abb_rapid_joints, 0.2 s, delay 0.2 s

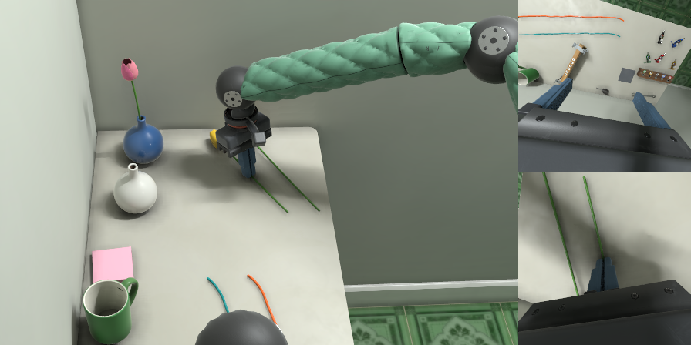R joints -59 121 24 63 132 -74 40, 765 -800 16, -12 17 -98, 83 56 0, 2. L joints 119 19 -99 77 116 -97 57, 839 -13 412, 0 0 -100, 0 100 0, 110. Torso joints 512. Camera 875 341 1260, -8 -67 -74, -100 7 4
T_ROB_R: MoveAbsJ [-59.2,120.9,24.2,63.0,132.4,-74.1,39.8], vmax, fine, tool0;
T_ROB_R: g_MoveTo 2.5;
T_ROB_L: MoveAbsJ [119.1,19.5,-99.2,77.0,116.2,-96.7,57.0], vmax, fine, tool0;
T_ROB_L: g_MoveTo 110.0;
Set_torso [512.4];

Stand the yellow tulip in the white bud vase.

T_ROB_R: MoveAbsJ [-56.6,120.6,23.7,64.0,131.2,-74.7,40.8], vmax, fine, tool0;
T_ROB_R: g_MoveTo 0.4;
T_ROB_L: MoveAbsJ [119.2,19.5,-99.2,77.1,116.2,-96.7,57.0], vmax, fine, tool0;
